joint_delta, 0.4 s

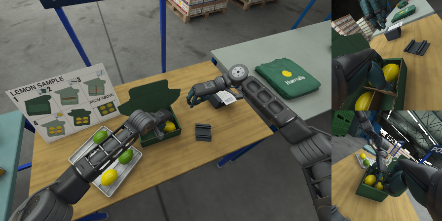R joints 34 52 -29 81 116 -74 -74, 551 -283 177, 8 41 -91, 18 89 42, 0, tips 14 40 123, 24 47 125, 6 49 125, -10 41 61. L joints 58 8 -77 74 56 -46 9, 542 -158 73, -3 -13 -99, -56 82 -9, 36, tips 15 -11 124, 15 -79 125, 6 -45 63, -10 -42 56. Torso joints 376. Camera 225 -26 728, 51 -20 -83, -37 -93 0

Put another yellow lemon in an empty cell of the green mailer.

R500500500500500500500501t500502499i500503501m500499500r500500500 L480491495464500530473485t501485499i501515498m500500500r500500500
